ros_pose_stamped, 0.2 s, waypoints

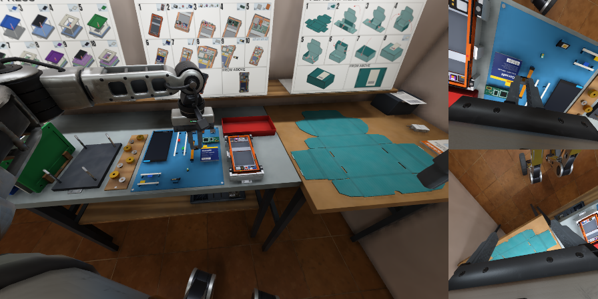R 295 -260 246, 0 0 -100, 0 100 0, 110. L 453 205 59, -3 4 -100, -45 89 5, 14. Base. Head 15 45. Camera 119 21 408, 68 18 -71, 26 -97 0
right_pose: {position: {x: 0.2951, y: -0.2599, z: 0.2464}, orientation: {x: 0.000, y: 1.000, z: 0.000, w: 0.000}}
right_gripper: {position: 0.1100}
left_pose: {position: {x: 0.4528, y: 0.2054, z: 0.0595}, orientation: {x: 0.230, y: -0.973, z: -0.024, w: 0.011}}
left_gripper: {position: 0.0144}
base: {forward: 0.0000, left: 0.0000, turn_left: 0.000}
head: {pan: 0.261, tilt: 0.786}

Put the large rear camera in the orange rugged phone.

right_pose: {position: {x: 0.2953, y: -0.2598, z: 0.2464}, orientation: {x: 0.000, y: 1.000, z: 0.000, w: 0.000}}
left_pose: {position: {x: 0.4858, y: 0.1674, z: 0.0595}, orientation: {x: 0.205, y: -0.978, z: -0.033, w: 0.015}}
left_gripper: {position: 0.0117}
